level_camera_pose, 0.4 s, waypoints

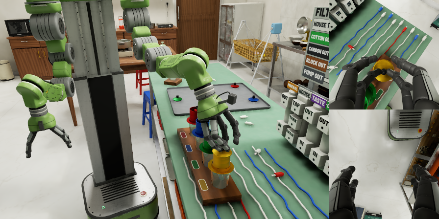R -478 519 797, 0 100 0, 92 0 40, 126, tips 18 -74 147, 18 74 147, -18 74 147, -18 -74 147. L 164 397 596, 35 87 -35, -71 0 -70, 30, tips 19 23 147, 18 -23 146, -18 -14 149, -18 12 149. Base. Camera 579, -2 42 91, 100 4 0
R381630449500600500592500540126t500500500i500500500m500500500r500500500 L541599399535587465429500430030t500500500i500500500m500500500r500500500 B500500500

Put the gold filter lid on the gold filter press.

R381630449500600500592500539126 L541599399535587465429500430033t500502500i500498500m500497500r500503500
